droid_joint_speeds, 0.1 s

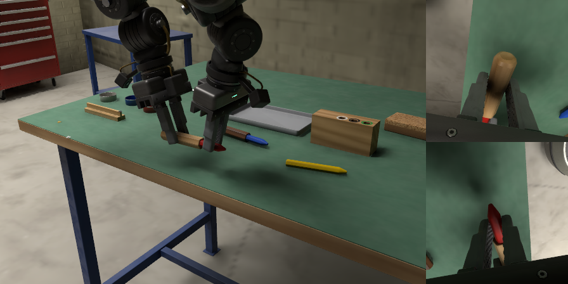R joints 97 -8 -126 50 -51 37 56, 636 13 67, -5 24 -97, -98 -22 0, 13. L joints 101 16 -124 81 -41 18 85, 617 98 62, 7 -31 -95, 97 23 0, 23. Torso joints 743. Camera 173 -542 381, 59 71 -40, 76 -65 -3

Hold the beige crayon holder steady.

[0.02, 0.10, 0.03, 0.11, -0.01, -0.05, -0.02, 1.00, 0.00, 0.01, 0.00, 0.01, 0.00, 0.00, 0.00, 1.00, 0.000]
